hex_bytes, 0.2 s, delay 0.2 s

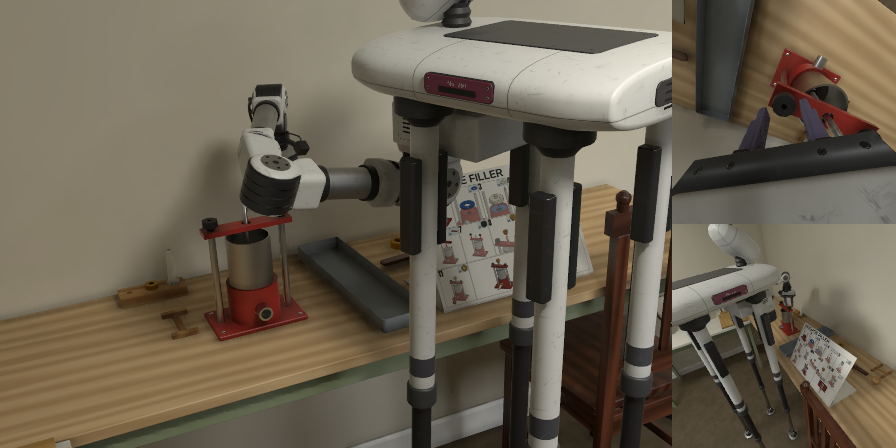R -159 621 1673, 0 100 0, -48 0 -88, 43. Base. Camera 894, -2 38 93, 100 5 0

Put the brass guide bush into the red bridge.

62176C81B8937EF4F39C5800800800
